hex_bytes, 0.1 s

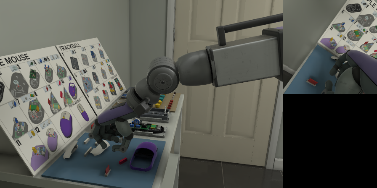R -75 316 568, -6 100 -1, -94 -5 33, 1, tips 18 33 104, 19 62 104, 6 36 87, -9 32 78, -18 32 70. Base. Camera 371, 0 29 96, 100 -1 0

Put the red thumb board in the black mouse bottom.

82D7F485B7FD7D1807FD0800800800800800800800800800800800800800800800800800800
